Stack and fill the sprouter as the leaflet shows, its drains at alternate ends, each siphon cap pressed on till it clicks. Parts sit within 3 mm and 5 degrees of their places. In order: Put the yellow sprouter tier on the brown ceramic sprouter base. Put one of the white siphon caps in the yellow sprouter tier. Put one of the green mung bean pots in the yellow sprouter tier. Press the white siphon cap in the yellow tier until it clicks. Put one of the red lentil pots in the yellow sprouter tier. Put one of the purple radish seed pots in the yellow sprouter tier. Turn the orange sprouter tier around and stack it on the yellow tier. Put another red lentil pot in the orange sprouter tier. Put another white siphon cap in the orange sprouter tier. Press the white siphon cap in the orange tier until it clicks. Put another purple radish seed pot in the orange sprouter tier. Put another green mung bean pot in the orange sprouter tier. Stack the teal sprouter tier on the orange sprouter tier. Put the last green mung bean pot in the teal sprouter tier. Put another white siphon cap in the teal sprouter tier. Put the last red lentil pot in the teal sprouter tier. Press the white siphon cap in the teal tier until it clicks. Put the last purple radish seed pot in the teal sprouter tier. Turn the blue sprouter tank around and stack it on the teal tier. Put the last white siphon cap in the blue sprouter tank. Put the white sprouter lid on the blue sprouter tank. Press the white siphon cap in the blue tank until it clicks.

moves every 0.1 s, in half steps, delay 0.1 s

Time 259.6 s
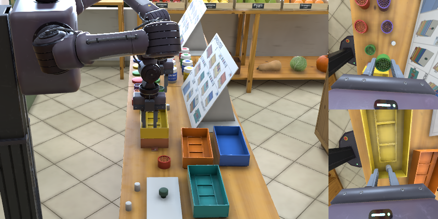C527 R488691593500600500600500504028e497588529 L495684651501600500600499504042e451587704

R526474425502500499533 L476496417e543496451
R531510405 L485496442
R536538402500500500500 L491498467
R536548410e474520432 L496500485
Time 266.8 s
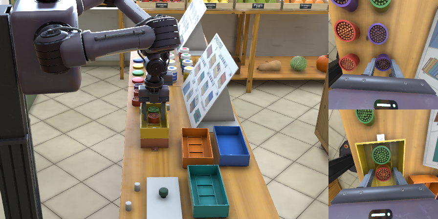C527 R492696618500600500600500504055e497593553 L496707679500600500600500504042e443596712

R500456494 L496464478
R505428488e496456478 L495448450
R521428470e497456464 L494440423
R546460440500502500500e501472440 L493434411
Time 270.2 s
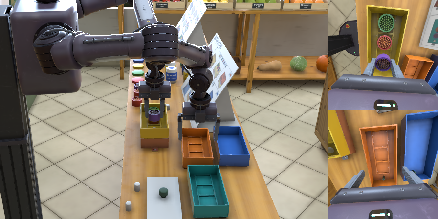C527 R530692577500600500600500500110e496588520 L492687605500600500600500504042e473588670

R494498516e503494520 L496538501
R496498509e503502512 L498522501499500498513
L498510501
R496498501
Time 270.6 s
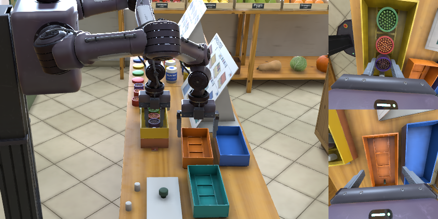C527 R529692581500600500600500499110e496587523 L492696605500600500600500504042e474592668

hold
hold
hold
L498496501
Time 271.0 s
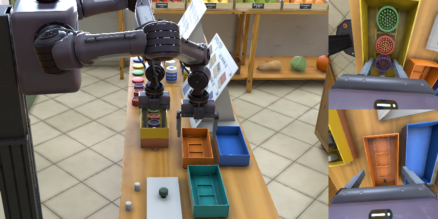C527 R529692581500600500600500500110e496587523 L492696605500600500600500504055e474593668

L497482503
L496464507
L491442527
L483432552
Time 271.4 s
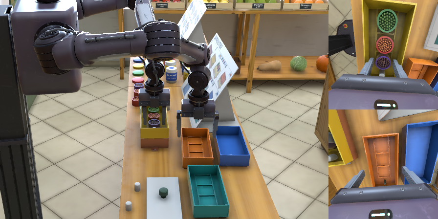C527 R529692581500600500600500500110e496587523 L492692606501600500600500504055e473590670

L474454583
L470486605501500502505
L468508614e444494592
L469516616e435500590
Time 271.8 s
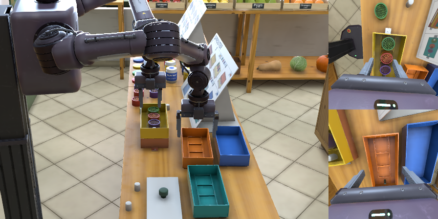C527 R529692581500600500600500500110e496587523 L487683622500600500600500504055e465584686

L468516612e427506585
L468516612e420508579
L468516612
L468516612
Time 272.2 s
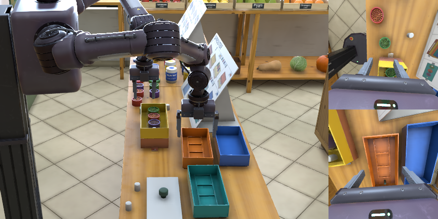C527 R529692581500600500600500500110e496588523 L481687648500600500600500504060e448585706

L468516612
L469518610e398540552
L472520598e409540539
L476524581e435526521
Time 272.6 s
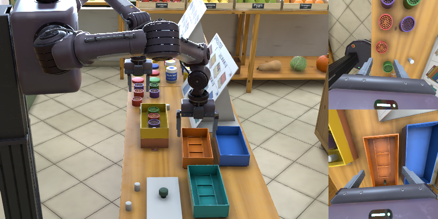C527 R529692581500600500600500500110e496588523 L474691672500600499600500504060e425591719

L486526547e466520511
L494524516e493520504
L499514502
hold
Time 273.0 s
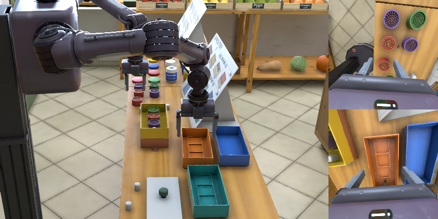C527 R529692581500600500600500500110e496588523 L470697684500600500600500504060e415597722

hold
hold
hold
hold
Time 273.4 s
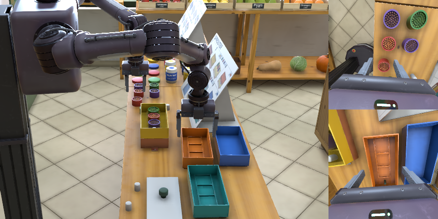C527 R529692581500600500600500499110e497587523 L471697685500600500600500504060e415598722

R498500494 L498498494
L498498492
hold
hold
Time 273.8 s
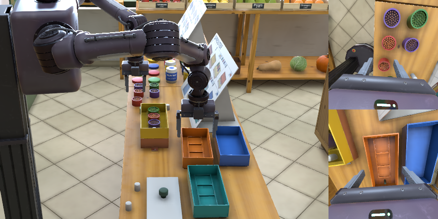C527 R529692581500600500600500500110e496587523 L471697684500600500600500504060e415597722

hold
R499510496 L502498483
R501524496 L504498468
R501540496 L505498465
R499550496 L505498472
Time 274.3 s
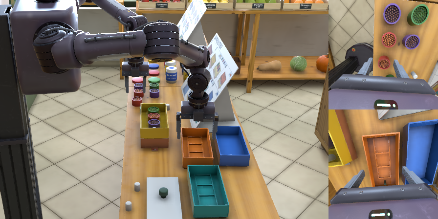C527 R529695580500600500600500500110e497589523 L471697681500600500600500504060e418597722

R498540499 L502498483
R498524499500500500478 L499498490
R498510499
hold
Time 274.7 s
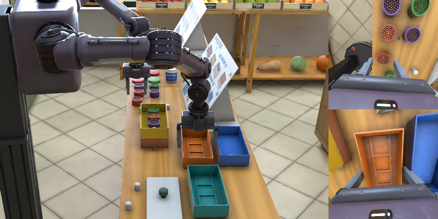C527 R529703580500600500600500499110e498594525 L472697677500600500600500504060e422597721

hold
hold
hold
R498496499
R498482499
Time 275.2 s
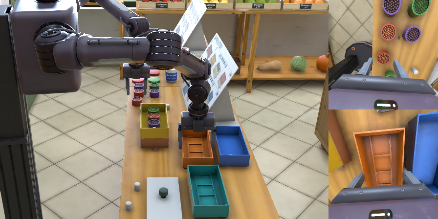C527 R529704580500600500600500499099e498595525 L472697677500600500600500504060e422597721

R499462498502496499500
R502438501500486500500
R508422506500474500500e493454506
R512430513500456500500e494450522
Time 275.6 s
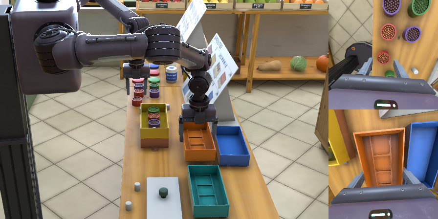C527 R530694581500600500600500507099e497590524 L472697676500600500600500504060e422597721

R515450517500440500500
R513462519500434500500
R509466518500432500500
R503468518499430498500
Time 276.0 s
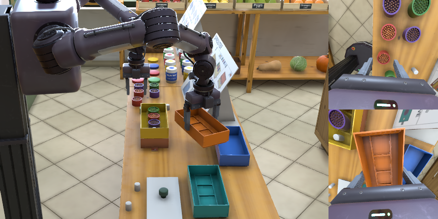C527 R533683585500600500587500550099e496581528 L472697677500600500600500504060e422597721

R496474518499430498500e499488519
R486480518500432500500
R482484517500432500500
R477488516500430500500
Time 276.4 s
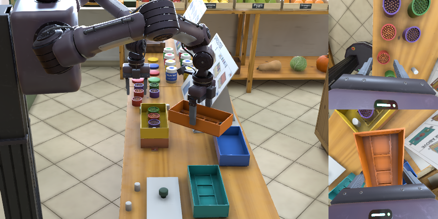C527 R532678589500600500549500587099e495577532 L472697677500600500600500504060e422597721

R472492518500430500500
R465496516500432500500e500498508
R463498516500432500500
R463498516500430500500
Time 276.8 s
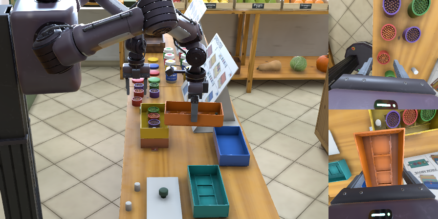C527 R526677594500600500497500600099e494573534 L472697677500600500600500504060e422597721

R463498516500430500500
R463498516500432500500
R463498516500432500500
R463498516500430500500
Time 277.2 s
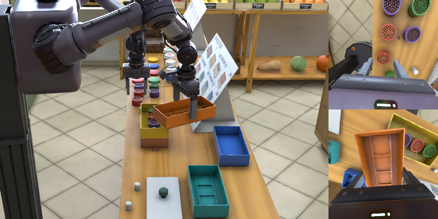C527 R518677598500600500447500585099e492570537 L472697677500600500600500504060e422597721

R463498516501430502500e488480526
R463500516501432502500
R463498516500432500500
R467498515500436500500
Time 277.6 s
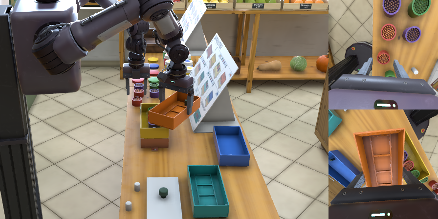C527 R510677602500600500411500546099e490566541 L472697677500600500600500504060e422597721

R469498515500442500500
R474498511500452500500
R479498508502464499500
R486498504500478500500
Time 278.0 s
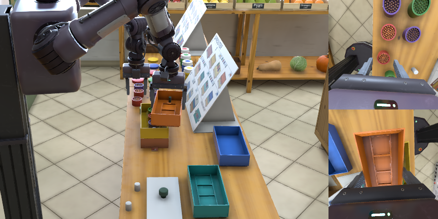C527 R504677605500600500400500506099e488562546 L472697677500600500600500504060e422597721

R494498500500488500500
R496498499500494500500
R496498499500496500500
hold
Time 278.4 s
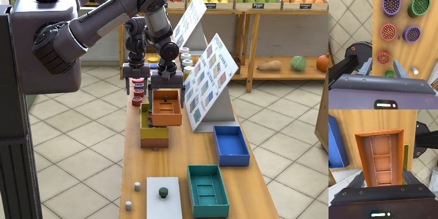C527 R503677606500600500400500496099e487562547 L472697677500600500600500504060e422597721

R498498499502498499500
hold
R499498496500500500500
R496498499 L499502498
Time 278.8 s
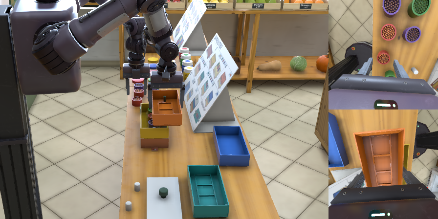C527 R503677606500600500400500495099e487562546 L472697677500600500600500504060e422597721

R482500509 L499520498
R466504519 L498538499
R452510529 L498542499e510524499
R447516535 L498536499499500498472e512522499
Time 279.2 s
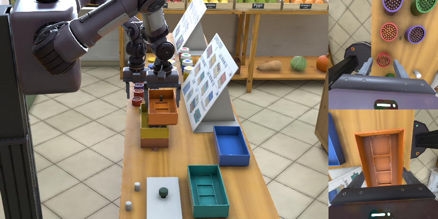C527 R498678609500600500400500496099e487562549 L472703677500600500600500504060e424598720

R462524522 L498522499
R485526506
R497520497
R499514496500500500511
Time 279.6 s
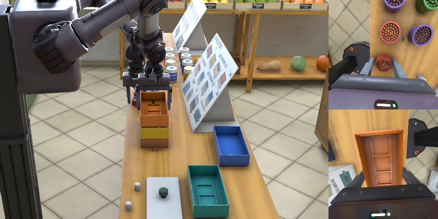C527 R492683614500600500400500496099e488565555 L472707677500600500600500504046e425601720

R499508496500500500500
hold
hold
hold
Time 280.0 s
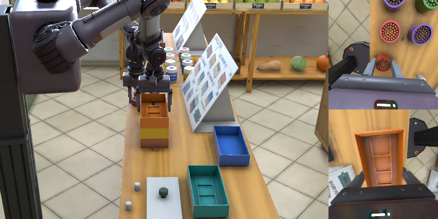C527 R492685614500600500400500496102e488567555 L472707677500600500600500504042e424601720

hold
R499496498
R498484499e492488502
R497466497 L499496496
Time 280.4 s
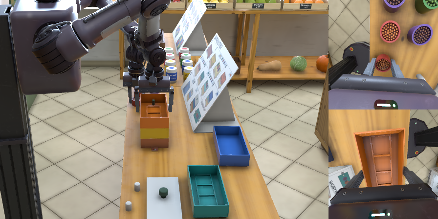C527 R492684614500600500400500496110e488565555 L472707677500600500600500504042e424601720

R496438493500502500500 L498484494
R497418482500506500500 L501466489
R493430450500516500500 L506446467
R487458419500526500460 L514430443
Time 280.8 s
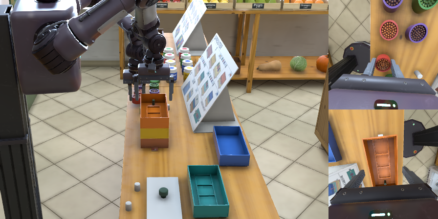C527 R491671611500600500400500499110e485559550 L473702675501600499600499504042e424600720

R486498400500532500460e497492418 L518420427
R487528396500536500460e503508425 L521416424e558458470
R485540398500536500500e508524421 L521418422e563432458
R485542398500536500460e515548407 L522424420e565420448
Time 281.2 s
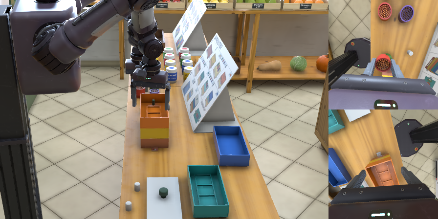C527 R489672590500600500403500524096e484556531 L477685659501600500600499504042e434593716

R485542396500534500460e512572389 L522434411e566422435
R484542394500534500460e501586380 L524444403e565438427
R484542394500536500464e482594378 L526458396e570460421
R485542396500536500500e462596380 L530472393e571478415
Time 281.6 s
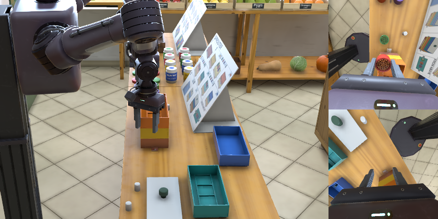C527 R486681567500600501413500549047e485571507 L483671640500600500600500504042e448577703

R485542398498536501500e440594383 L530486393
R484542401498536501500e423586396 L528494395
R483540403500534500500e406570411 L523502407
R484536409499532498500e400556427 L518510427
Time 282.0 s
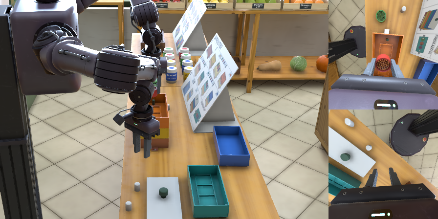C527 R483691545499600501430499571033e472591481 L490668616500600500600500504042e463574683

R487530427498526499500e416546448 L508516461
R491522444498520501500e434530468 L502516491
R495512466500514500500e456516483 L499514504
R498506484e475508492 L499510504
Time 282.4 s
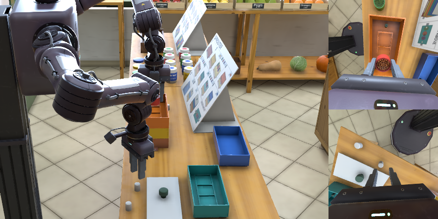C527 R481697529500600500444499583033e452601468 L492672608500600500600500504042e468575674

R498502492500504500500e489504497
R496502493e496502499
Re500500500
L497498503
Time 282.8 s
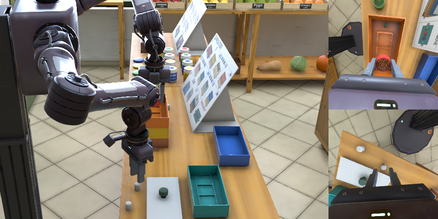C527 R481698527500600501446499584033e448603467 L492673608500600500600500504042e468576674

hold
hold
hold
hold
R499498502 L497500503
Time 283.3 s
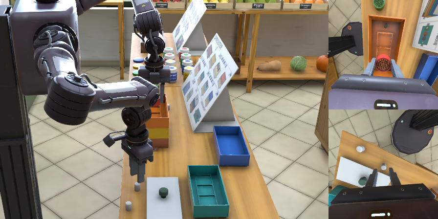C527 R481698527500600501446499584033e448603467 L492673609500600500600500504042e468576674

R497498505
hold
hold
L497498503
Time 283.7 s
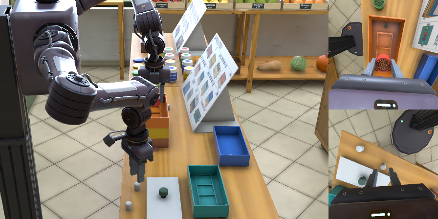C527 R481698527500600501446499584033e448603467 L492673609500600500600500504042e468576674

hold
R498510501 L499508502
R498532501 L499526502
R498544501498500499500 L499540502
R499544502e519510509 L498548501
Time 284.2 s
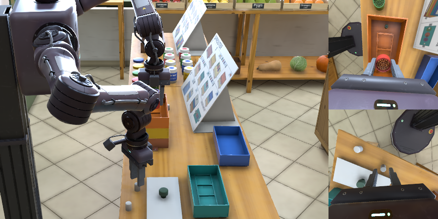C527 R481703527500600500446500584033e450603467 L492677609500600500600500504042e469578674

R499530502500500500475 L496544501
R496512501 L496530501
L498516501500500500513
hold
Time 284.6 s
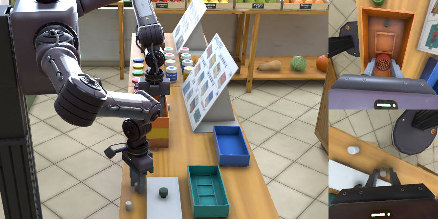C527 R481708527500600500446500584031e453604469 L492685609500600500600500504042e471583673

hold
hold
hold
hold
R497490503
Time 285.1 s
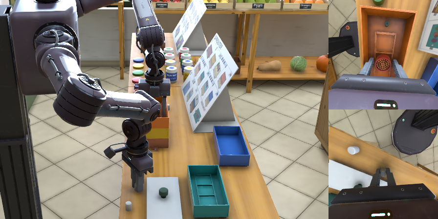C527 R481708527500600500446500584017e453604469 L492686609500600500600500504055e471583672

R498476507500498500500
R501462527500492500500 L497490503
R503452557500484500500 L497476505
R506444583500478500500 L498458517
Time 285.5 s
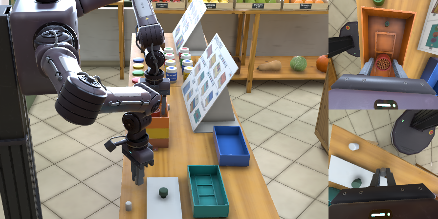C527 R481702531500600500443500582017e453604469 L492684609500600500600500504055e471583672

R507438595498474501500 L497438536
R508432601498472501500e603462576 L496440563
R506432602500472500500e591444586 L494468593
R506434602500472500500e578424593 L494496609500500500505
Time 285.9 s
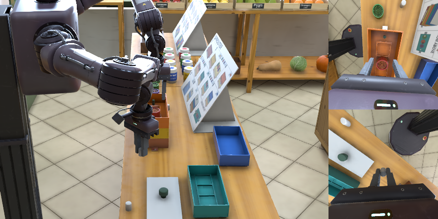C527 R483689552500600500427500569017e474598482 L492673619500600500600500504055e465576681

R506438602500470500500e564424601 L493510614
R508448608500470500500e552424610 L494516611
R507460612500470500500e542438619 L494518611
R509470613500468500500e535464615 L494516611
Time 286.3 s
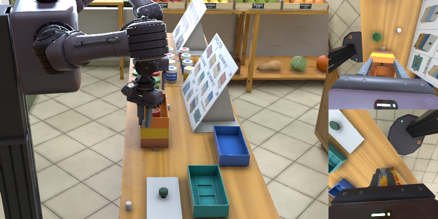C527 R485676575500600499414500551017e488582505 L491676644500600500600500504060e453577698

R510482615502466499500e527484611 L494516611
R508494618502466499500e520494615 L496518609
R508498618502466499500e510498617 L496518609
R510498615502466499500 L496516609
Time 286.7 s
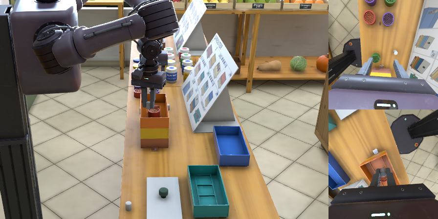C527 R488673602500600499404500527017e494576531 L490680669500600499600500504060e439581711

R509498613502468499500 L496516609
R508498601502470499500 L495520607e455532526
R508498585502474499500 L495524607
R505498559502482499500 L494536588
